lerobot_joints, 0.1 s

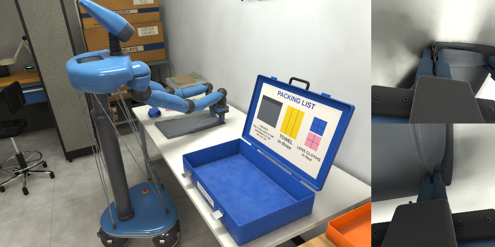R joints -14 54 43 0 -97 -77, 694 -65 19, 0 1 -100, 100 1 0, 3. L joints -7 53 41 18 -93 8, 706 69 18, 0 -31 -95, 1 -95 31, 8. Torso joints 562. Base. Camera -266 -1517 850, 37 82 -43, 89 -45 -7
{"right_j1.pos": -13.6, "right_j2.pos": 53.7, "right_j3.pos": 42.9, "right_j4.pos": 0.4, "right_j5.pos": -96.7, "right_j6.pos": -76.9, "right_grip.pos": 4, "left_j1.pos": -6.9, "left_j2.pos": 53.4, "left_j3.pos": 41.3, "left_j4.pos": 18.2, "left_j5.pos": -92.6, "left_j6.pos": 8.4, "left_grip.pos": 9, "t1.pos": 562.1, "forward.pos": 0.0, "left.pos": 0.0, "turn_left.pos": 0.0}

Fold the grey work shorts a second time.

{"right_j1.pos": -13.7, "right_j2.pos": 52.0, "right_j3.pos": 47.0, "right_j4.pos": 0.2, "right_j5.pos": -98.5, "right_j6.pos": -76.9, "right_grip.pos": 5, "left_j1.pos": -7.4, "left_j2.pos": 51.6, "left_j3.pos": 45.7, "left_j4.pos": 17.1, "left_j5.pos": -94.0, "left_j6.pos": 9.7, "left_grip.pos": 7, "t1.pos": 561.7, "forward.pos": 0.0, "left.pos": 0.0, "turn_left.pos": 0.0}
